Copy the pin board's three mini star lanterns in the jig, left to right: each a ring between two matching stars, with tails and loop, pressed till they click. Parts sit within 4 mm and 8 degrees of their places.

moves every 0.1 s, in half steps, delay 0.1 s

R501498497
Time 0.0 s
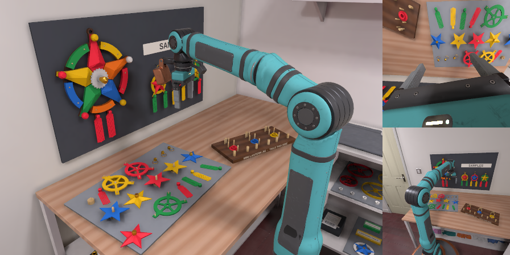C526 R492607521500600500460500408110

E492490
E473465
E446432
E422401
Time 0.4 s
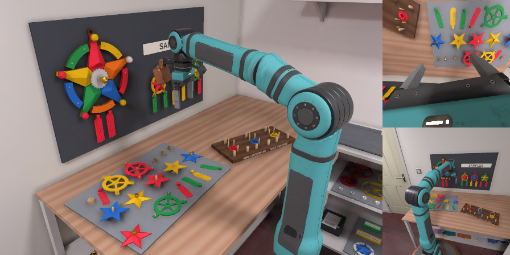C526 R491607521500600500460500408110

E408384
E410385
E426405
E453440
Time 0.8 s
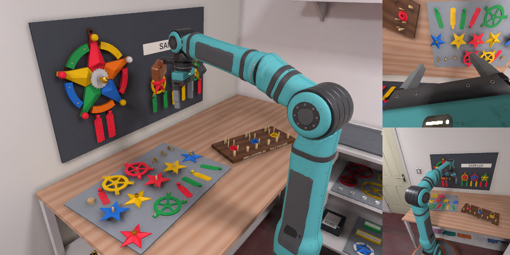C526 R491607521500600500460500408110

hold
hold
hold
hold
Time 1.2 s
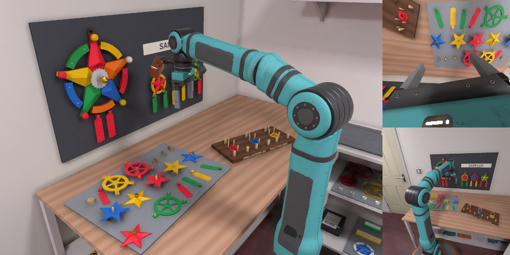C526 R491607521500600500460500408110

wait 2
E501501
E510517
E527545
E548581
E567612
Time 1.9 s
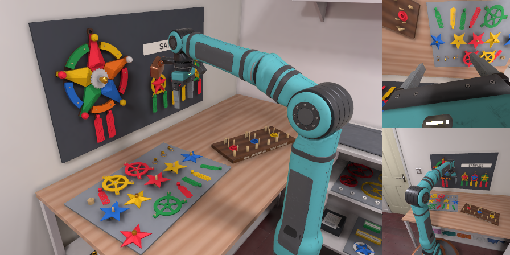C526 R491607521500600500460500408110

E578631
E581635
E574623
E558596
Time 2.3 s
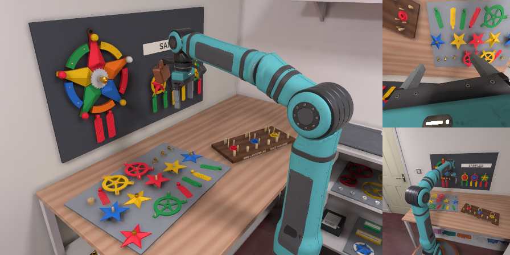C526 R491607521500600500460500408110

E536560
hold
hold
hold
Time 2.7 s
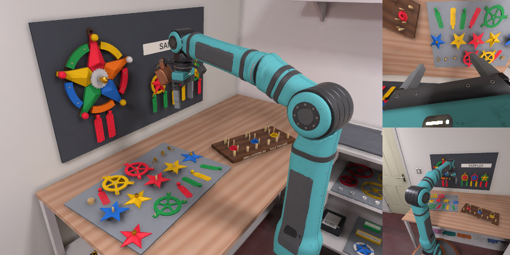C526 R491607521500600500460500408110

hold
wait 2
R491498484500500500460
R479500467500500500460
R462504442500502500460
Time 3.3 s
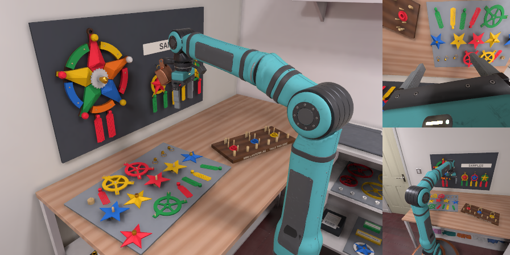C526 R491607520500600500460500408098

R450510426500506500460
R440522413500508500460
R438534410501510502478
R440552413501510502500
